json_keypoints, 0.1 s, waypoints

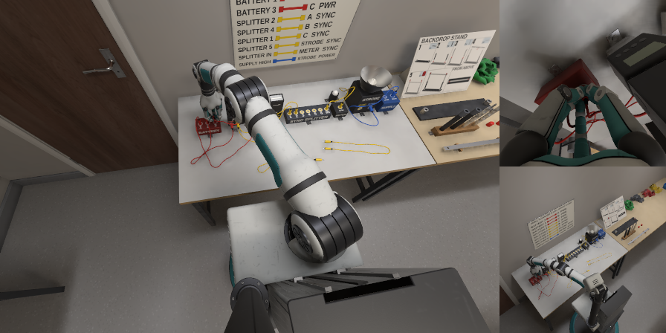R 711 239 835, -12 -2 -99, -99 0 12, 7, tips 0 -4 145, 8 1 147, 10 11 144, -12 9 143, -9 0 147. Base. Camera 7 179 1658, 44 -8 -90, -17 -99 0
{"arm": {"points": [725.8, 241.1, 954.4, 724.4, 238.8, 833.6, 697.8, 238.9, 836.9], "thumb": [0.0, -3.6, 144.9], "index": [7.8, 1.2, 147.2], "middle": [10.1, 11.2, 144.4], "ring": [-12.4, 9.2, 143.4], "little": [-8.8, -0.4, 147.1]}, "base": [0.0, 0.0, 0.000]}

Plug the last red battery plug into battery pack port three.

{"arm": {"points": [726.5, 241.3, 955.8, 735.7, 238.8, 833.7, 687.9, 239.0, 839.6], "thumb": [0.0, 24.5, 120.1], "index": [-35.0, 10.8, 105.3], "middle": [-12.7, -17.9, 113.5], "ring": [12.4, -16.9, 113.5], "little": [31.0, 9.6, 105.8]}, "base": [0.1, 0.6, 0.000]}
